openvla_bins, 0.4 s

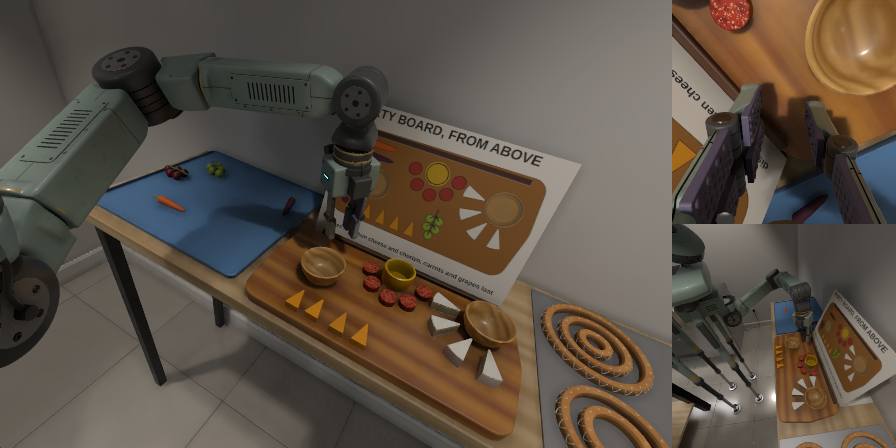R 9 6 580, -11 76 64, -90 20 -39, 31. Base. Camera 435, 16 -80 -58

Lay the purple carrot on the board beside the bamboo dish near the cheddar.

77 89 166 114 170 167 65 128 128 128
